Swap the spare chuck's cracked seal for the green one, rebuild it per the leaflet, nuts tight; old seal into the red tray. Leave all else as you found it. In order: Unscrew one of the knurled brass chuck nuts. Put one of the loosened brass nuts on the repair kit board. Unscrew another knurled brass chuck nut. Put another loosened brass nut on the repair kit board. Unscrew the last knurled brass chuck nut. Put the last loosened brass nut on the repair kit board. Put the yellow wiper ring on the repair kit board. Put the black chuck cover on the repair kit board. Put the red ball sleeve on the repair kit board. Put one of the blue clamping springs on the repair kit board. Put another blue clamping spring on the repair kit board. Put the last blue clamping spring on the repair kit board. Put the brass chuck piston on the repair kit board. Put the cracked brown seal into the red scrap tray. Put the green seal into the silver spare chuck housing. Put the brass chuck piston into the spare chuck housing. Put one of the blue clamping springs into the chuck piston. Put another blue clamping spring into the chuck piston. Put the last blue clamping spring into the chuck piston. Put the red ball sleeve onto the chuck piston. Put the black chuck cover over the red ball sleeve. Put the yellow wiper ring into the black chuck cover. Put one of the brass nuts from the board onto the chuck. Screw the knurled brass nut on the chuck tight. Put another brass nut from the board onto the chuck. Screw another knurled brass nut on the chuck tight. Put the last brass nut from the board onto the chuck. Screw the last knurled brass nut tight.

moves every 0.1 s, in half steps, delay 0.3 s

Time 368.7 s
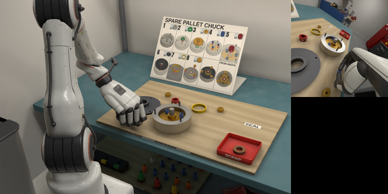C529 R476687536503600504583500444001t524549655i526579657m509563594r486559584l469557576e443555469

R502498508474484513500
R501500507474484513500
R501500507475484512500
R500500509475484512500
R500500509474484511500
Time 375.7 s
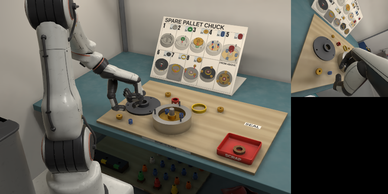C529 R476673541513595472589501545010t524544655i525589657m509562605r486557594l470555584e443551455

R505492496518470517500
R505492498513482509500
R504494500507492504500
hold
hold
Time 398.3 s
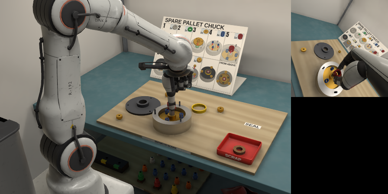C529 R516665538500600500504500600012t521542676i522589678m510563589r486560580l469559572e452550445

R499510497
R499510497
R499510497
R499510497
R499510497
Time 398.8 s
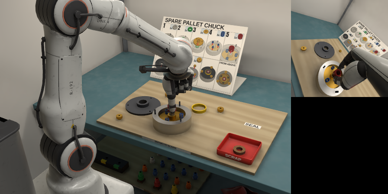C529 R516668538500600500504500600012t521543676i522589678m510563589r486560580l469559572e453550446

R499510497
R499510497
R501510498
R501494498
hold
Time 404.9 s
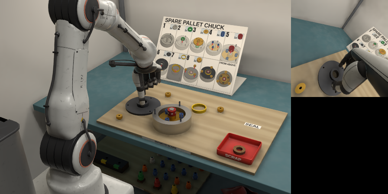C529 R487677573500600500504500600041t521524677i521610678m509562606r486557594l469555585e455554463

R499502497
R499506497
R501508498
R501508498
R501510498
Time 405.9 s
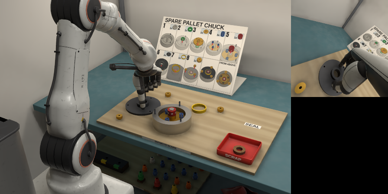C529 R488680573500600500504500600041t521524677i521610678m509562606r486557594l469555585e456554465

R499498497
hold
hold
hold
hold
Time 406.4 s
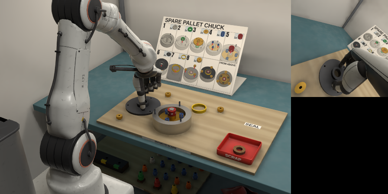C529 R488682573500600500504500600041t521524677i521610678m509562606r486557594l469555585e457555465

hold
R501500498t500504500i500498500
Rt500510500i500493500
Rt500513500i500488500
Rt500510500i500488500
Rt501501500i501499500
Rt501507498i501495499m500500497r500501498l501501498
Rt502513497i502489498m500499495r500500496l501501496
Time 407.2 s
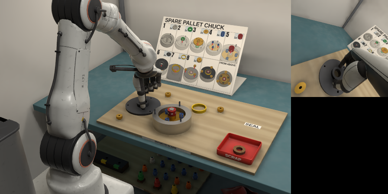C529 R488682573500600500504500600030t521532677i521604678m509562606r486557594l469555585e457555466

Rt501515496i501487497r500500496
Rt501517497i501485497m500500495r500500496l501501496
Ri502485497m500500495r500500496l501501497
Rr500500496l501501497
Rm500500496r500501496l500501497
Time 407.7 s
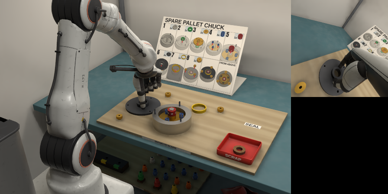C529 R488682573500600500504500600026t521534676i521601678m509561601r486557590l470556581e457555465

Rm500500496r499501496l500501497
hold
Rm500501496r499501496l500501497
R498490499
R498478499
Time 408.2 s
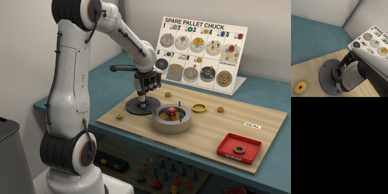C529 R488682573500600500504500600026t521534677i522601678m509561594r486558583l470558576e457555465

R501456498m500502498r500502499l500500499
R502438496
R512420486
R523416471
R540432449
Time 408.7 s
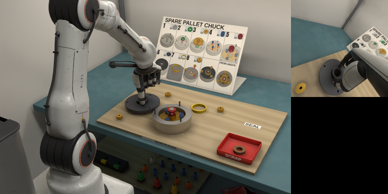C529 R487676573500600500504500600027t521534677i522601678m509564589r486559580l469559573e455554463

R552458431
R560480421
R562492420
R553498429
R545498440
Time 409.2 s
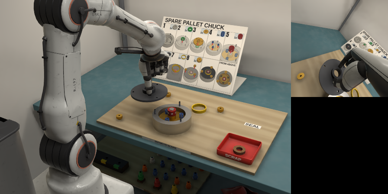C529 R497660561500600501504499600027t521534677i522601678m509564589r486560580l469559573e451550450

R539500446
R536502451
R535504453
R532508458
R521512470
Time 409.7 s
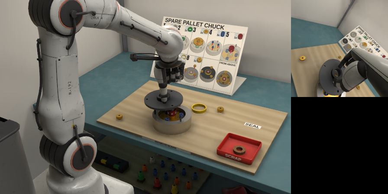C529 R510660545500600501504499600027t521534677i522601678m509564589r486560580l469559573e450549445

R511514483
R504508493
hold
Rt502516497r500501499
hold
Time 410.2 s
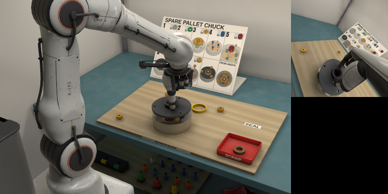C529 R516663537500600500504500600027t521534677i522601678m509564589r486560580l469559573e451550444

hold
R500500500500502500500
R502502501
R501506498500502500500
R501506498
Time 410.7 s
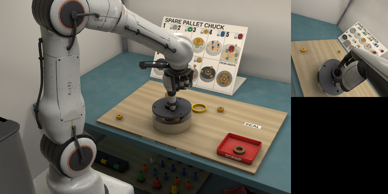C529 R516664537500600500504500600027t522534677i522601678m509564589r486561579l469559572e452550444

R499508497
R499508497
R499508497
R498508499
R498508499
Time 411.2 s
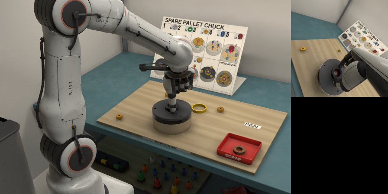C529 R516666537500600500506500600027t522535677i522601678m509564589r486561579l469559572e452550445

R499508497
R501508498
R501508498
hold
R498496499
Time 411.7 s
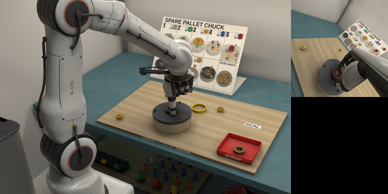C529 R516670537500600500506500600027t522534677i522601678m509564589r486561579l469559572e454550446

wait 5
R501500498t501511498i500490498
Rt500502500i500498500
Rt500499500i500501500
Rt500499500i501501500
Rt500498500i500502500
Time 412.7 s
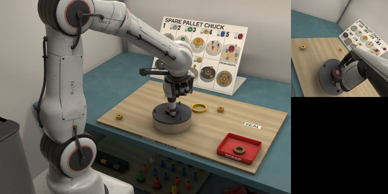C529 R516670537500600500506500600028t522533677i521602678m509564589r486561579l469559572e454550447

Rt500498500i500502500
Rt500491500i500507500m500499504r500499502l500499502
Rt500490500i500510500m500499508r500496505l501496504
Rt500493500i500510500m500499508r500497508l501498507
Ri500507500m500500509r500499505l501499504
Ri499504500m499499508r500500503l501500503
Rm499499507r500500503l501500502
Rl500500502
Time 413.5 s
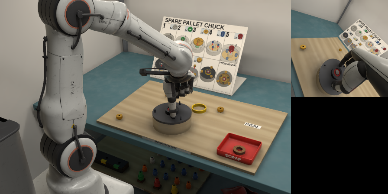C529 R516670537500600500506500600043t521523677i522613678m509563596r486557585l469556577e454550447

Ri500502500m500500502r500500506l500500505
R498496499i500496500
R499486497i500495500
R502474501t500497499i500497500
R511464509
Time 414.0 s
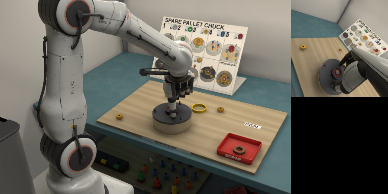C529 R516670537500600500506500600045t521523677i521616678m508562605r486557591l469556582e454550447

R523466517t500497500
R535476528
R542490535
R546496537
R548498540
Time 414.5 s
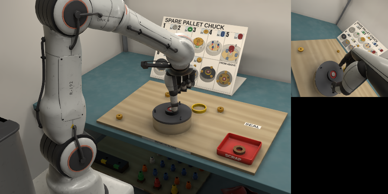C529 R519663539500600500506500600046t521520676i521613678m509562606r486557594l469556585e454550446

R560498549
R568506556
R568528556503500499500
R558550548
R538564530
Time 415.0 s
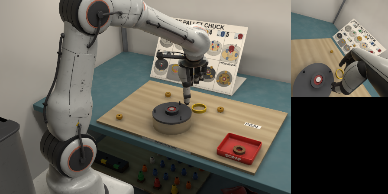C529 R532662551500600499506501600047t522519677i521613678m509562606r486557594l469556585e465554456

R517564514
R504548502
R499528497
R497510496
R498502499
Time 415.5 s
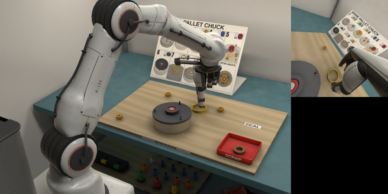C529 R545675562499600499505501600047t521519677i521613678m509562606r486557594l469556585e480563469

hold
hold
hold
R497502496
R498506495500498500500
R499510497
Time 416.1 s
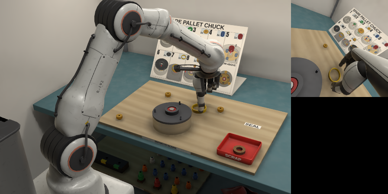C529 R545679562500600500506500600047t521519677i521613678m509562606r486557594l469556585e481564469

R498510499
R498510499
R499510497
R499508497
R499506497
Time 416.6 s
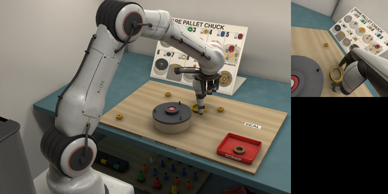C529 R545682562500600500505500600047t521519677i521613678m509562606r486557594l469556585e481565470

R500504500
R498498499
Ri500501500
hold
hold
hold
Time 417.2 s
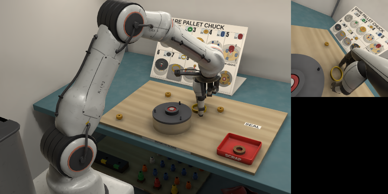C529 R545684561500600500505500600047t522519677i521613678m509562606r486557594l469556585e482565470

hold
Rt500504500i500497500
Rt500509500i500492500
Rt500502500i500499500
Rt500505499i501495500m500500498r500500498l501500498
Rt500506499i501494500m500499495r500500496l501501496
Rr500500496
Rt500505500i500495500m500500495r500500496l501501496
Rt500505500i500495499m501500495r500500496l500501497
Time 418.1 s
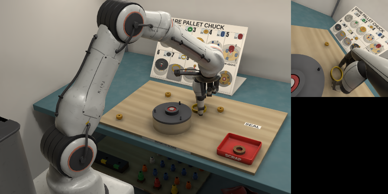C529 R545684561500600500505500600040t521524677i521610678m509562605r486557593l470556584e482565470

Ri500494499r500500496l500500497
Rt500506499m500500496r499501496l500501497
Rm500501497l500501497
Rt501506499m500501497r499501497
Rm500501498r500502498
